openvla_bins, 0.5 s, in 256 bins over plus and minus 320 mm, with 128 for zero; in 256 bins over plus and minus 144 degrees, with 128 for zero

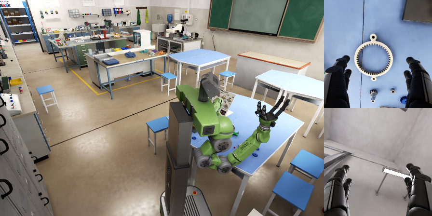R 596 -29 965, -6 -80 -60, -96 21 -19, 126, tips 18 -74 147, 18 74 147, -18 74 147, -18 -74 147. L 586 154 2006, -1 86 51, -69 -37 62, 126, tips 18 74 147, 18 -74 147, -18 -74 147, -18 74 147. Base. Camera 1233, 0 -86 -51

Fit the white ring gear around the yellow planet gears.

128 128 128 128 128 128 255 128 128 128 128 128 128 128 128 128 128 128 128 134 131 129 128 127 127 255 128 128 128 128 128 128 128 128 128 128 128 128 128 128 128
